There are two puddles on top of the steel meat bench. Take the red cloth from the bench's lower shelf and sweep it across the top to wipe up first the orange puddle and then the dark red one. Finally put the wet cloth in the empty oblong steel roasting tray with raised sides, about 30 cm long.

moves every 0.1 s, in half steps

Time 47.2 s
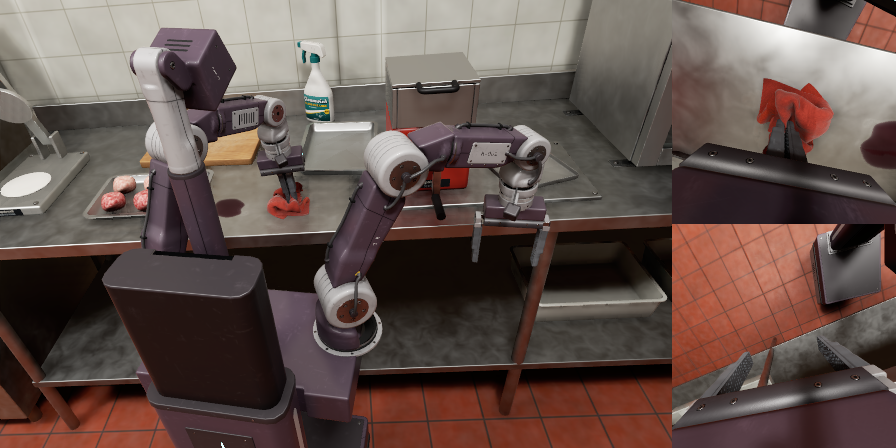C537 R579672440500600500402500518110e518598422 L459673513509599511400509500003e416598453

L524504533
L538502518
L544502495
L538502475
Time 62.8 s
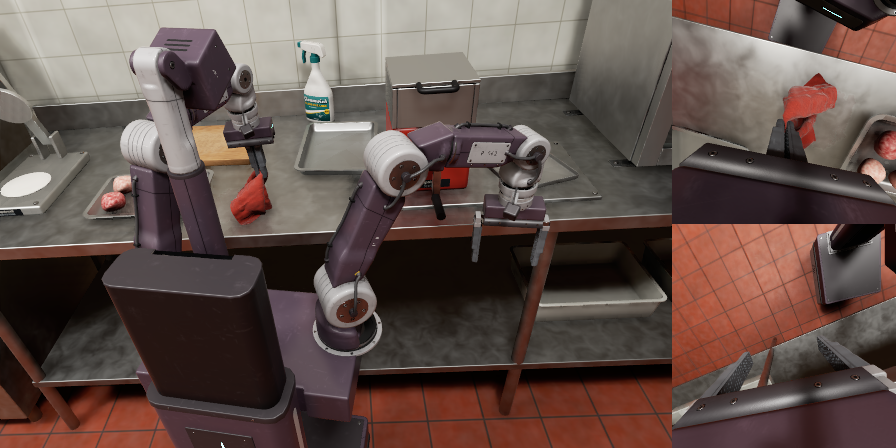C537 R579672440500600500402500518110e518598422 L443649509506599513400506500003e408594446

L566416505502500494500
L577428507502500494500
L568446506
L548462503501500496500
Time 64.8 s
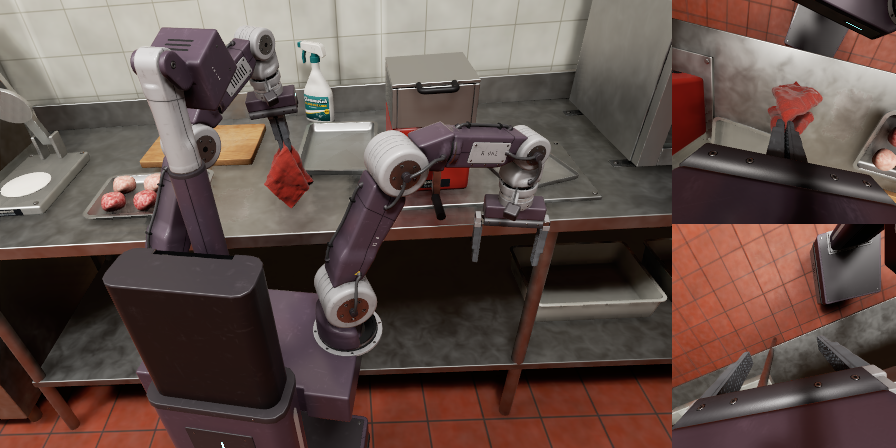C537 R579672440500600500402500518110e518598422 L460634511510599514401510500003e421601458

hold
hold
hold
hold
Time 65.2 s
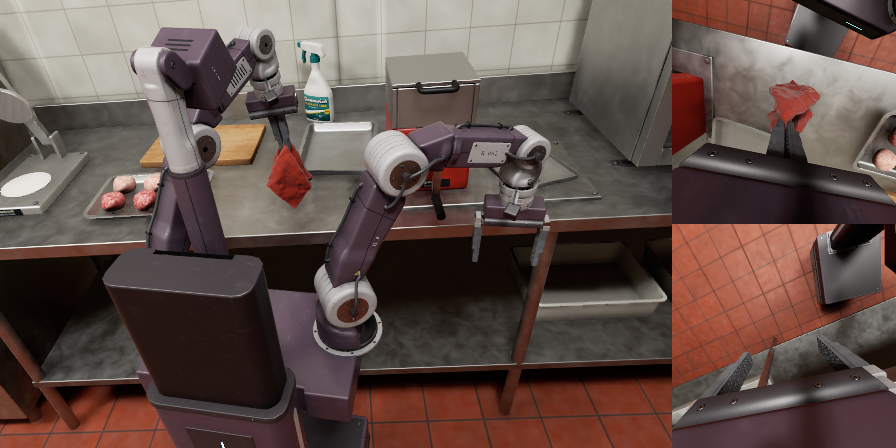C537 R579672440500600500402500518110e518598422 L460634511510599514401510500003e421601458

hold
hold
hold
hold
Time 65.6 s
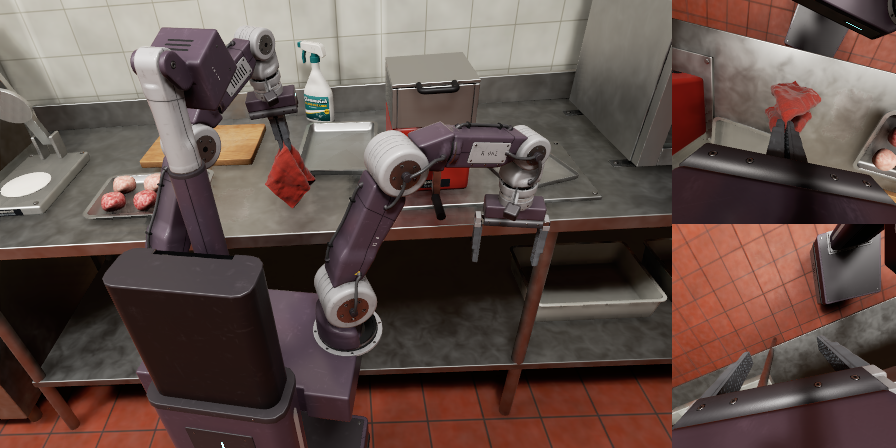C537 R579672440500600500402500518110e518598422 L460634511510599514401510500003e421601458

hold
hold
hold
hold
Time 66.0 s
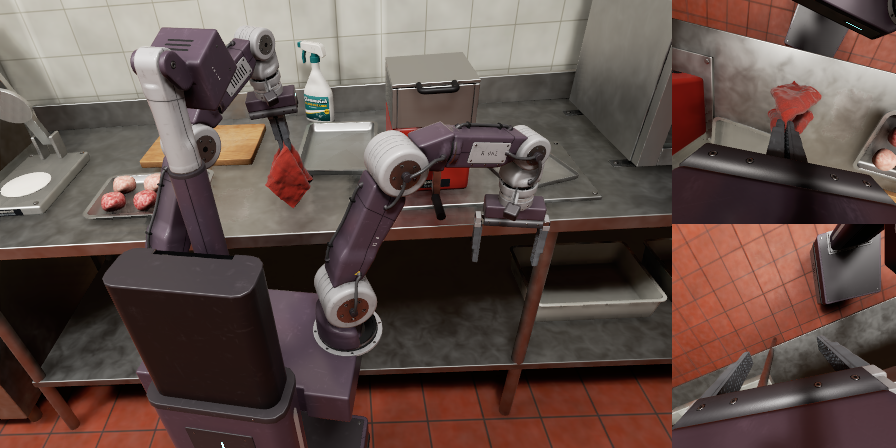C537 R579672440500600500402500518110e518598422 L460634511510599514401510500003e421601458

hold
hold
hold
hold
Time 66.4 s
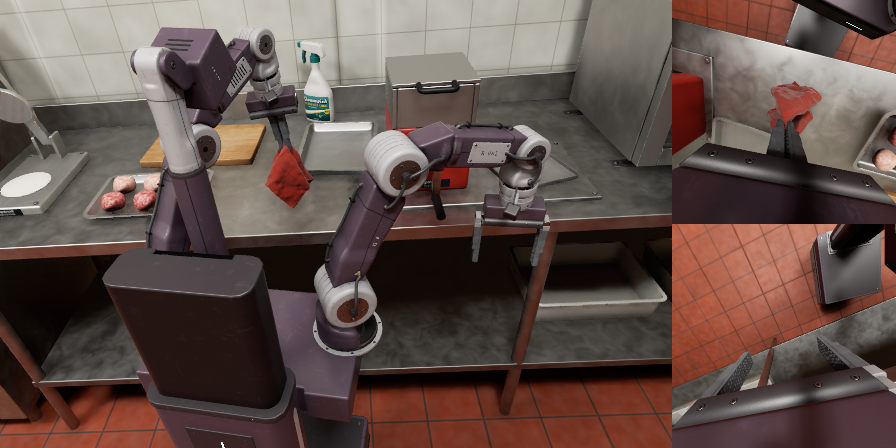C537 R579672440500600500402500518110e518598422 L460634511510599514401510500003e421601458

hold
hold
hold
hold
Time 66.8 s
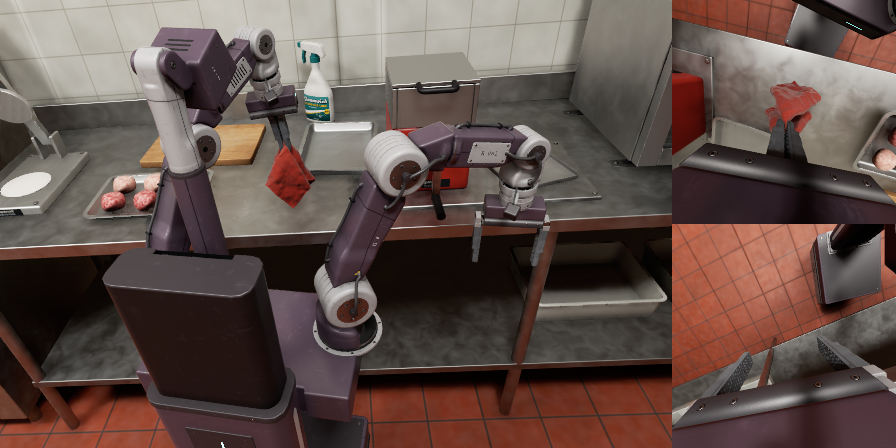C537 R579672440500600500402500518110e518598422 L460634511510599514401510500003e421601458

hold
hold
hold
hold
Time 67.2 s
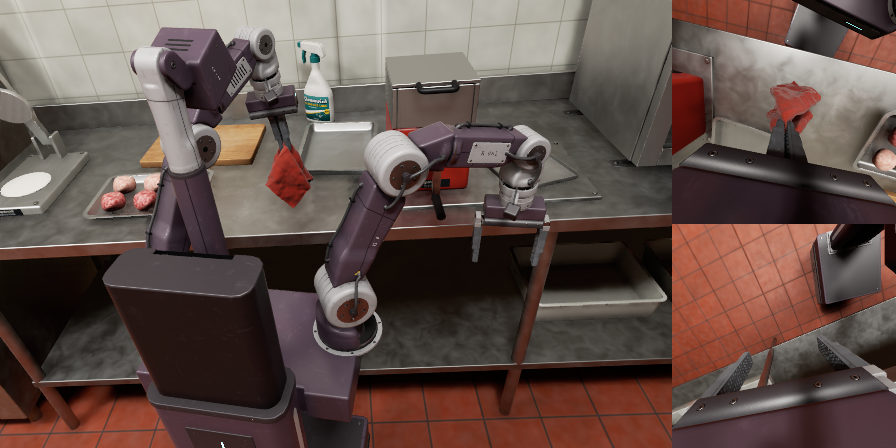C537 R579672440500600500402500518110e518598422 L460634511510599514401510500003e421601458

hold
hold
hold
hold
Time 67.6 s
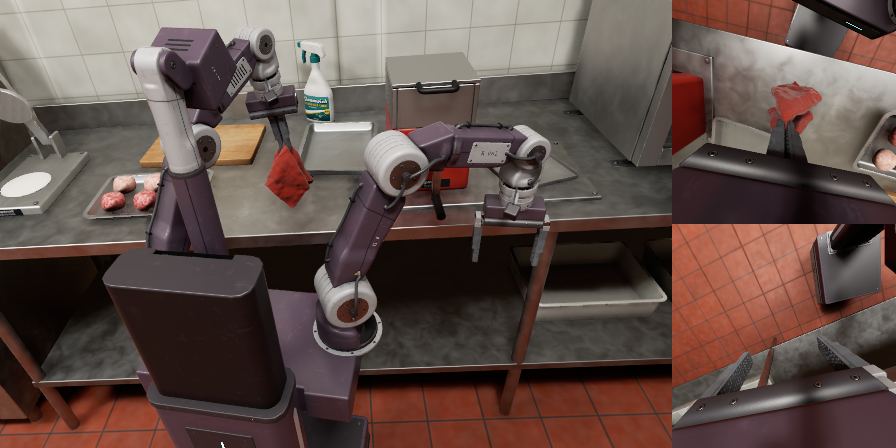C537 R579672440500600500402500518110e518598422 L460634511510599514401510500003e421601458

hold
hold
hold
hold
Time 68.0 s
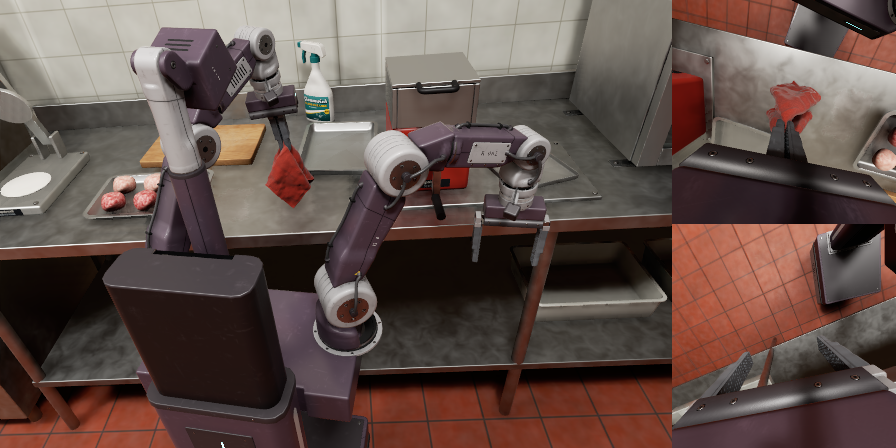C537 R579672440500600500402500518110e518598422 L460634511510599514401510500003e421601458

hold
hold
hold
hold
